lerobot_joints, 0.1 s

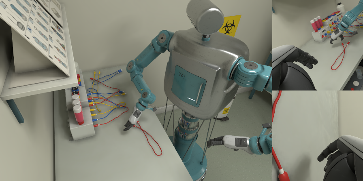R joints 29 36 -69 115 -11 -80 35, 417 -179 43, 24 -48 -85, 89 45 0, 47, tips 15 4 123, 14 89 124, 6 44 74. L joints 85 103 -96 122 133 -53 -48, 292 327 250, -18 -34 -92, -64 75 -15, 96, tips 15 12 123, 21 -106 124, 4 -106 125. Torso joints 374. Base. Camera 900 455 978, -51 -58 -64, -75 66 0
{"right_j1.pos": 29.2, "right_j2.pos": 36.4, "right_j3.pos": -69.1, "right_j4.pos": 114.9, "right_j5.pos": -11.3, "right_j6.pos": -79.9, "right_j7.pos": 35.4, "right_grip.pos": 49, "right_thumb_x.pos": 14.9, "right_thumb_y.pos": 4.5, "right_thumb_z.pos": 122.8, "right_index_x.pos": 14.5, "right_index_y.pos": 89.1, "right_index_z.pos": 123.7, "right_middle_x.pos": 6.3, "right_middle_y.pos": 43.8, "right_middle_z.pos": 74.0, "left_j1.pos": 85.2, "left_j2.pos": 103.3, "left_j3.pos": -95.6, "left_j4.pos": 121.7, "left_j5.pos": 133.3, "left_j6.pos": -53.1, "left_j7.pos": -47.8, "left_grip.pos": 100, "left_thumb_x.pos": 15.2, "left_thumb_y.pos": 12.0, "left_thumb_z.pos": 123.1, "left_index_x.pos": 21.2, "left_index_y.pos": -105.7, "left_index_z.pos": 124.2, "left_middle_x.pos": 4.1, "left_middle_y.pos": -106.2, "left_middle_z.pos": 125.3, "t1.pos": 374.1, "forward.pos": 0.0, "left.pos": 0.0, "turn_left.pos": 0.0}

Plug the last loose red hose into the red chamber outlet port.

{"right_j1.pos": 26.8, "right_j2.pos": 32.5, "right_j3.pos": -67.8, "right_j4.pos": 113.0, "right_j5.pos": -14.8, "right_j6.pos": -87.2, "right_j7.pos": 40.0, "right_grip.pos": 49, "right_thumb_x.pos": 15.0, "right_thumb_y.pos": 4.7, "right_thumb_z.pos": 122.6, "right_index_x.pos": 14.5, "right_index_y.pos": 89.0, "right_index_z.pos": 123.7, "right_middle_x.pos": 6.3, "right_middle_y.pos": 43.7, "right_middle_z.pos": 73.3, "left_j1.pos": 85.2, "left_j2.pos": 103.3, "left_j3.pos": -95.6, "left_j4.pos": 121.7, "left_j5.pos": 133.2, "left_j6.pos": -53.0, "left_j7.pos": -47.8, "left_grip.pos": 100, "left_thumb_x.pos": 15.2, "left_thumb_y.pos": 12.0, "left_thumb_z.pos": 123.1, "left_index_x.pos": 21.2, "left_index_y.pos": -105.7, "left_index_z.pos": 124.2, "left_middle_x.pos": 4.1, "left_middle_y.pos": -106.2, "left_middle_z.pos": 125.3, "t1.pos": 374.1, "forward.pos": -0.1, "left.pos": 0.0, "turn_left.pos": 0.0}
